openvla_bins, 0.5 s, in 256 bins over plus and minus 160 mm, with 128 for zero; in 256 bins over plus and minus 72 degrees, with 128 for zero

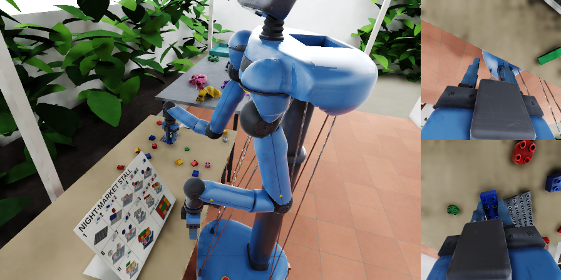R -249 -5 1535, -5 83 55, -86 -31 40, 30. L -66 350 938, -5 84 55, -1 -55 84, 50. Base. Camera 898, 5 -83 -55

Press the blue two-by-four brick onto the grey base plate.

104 95 163 129 116 120 0 128 128 128 128 128 128 135 128 128 128
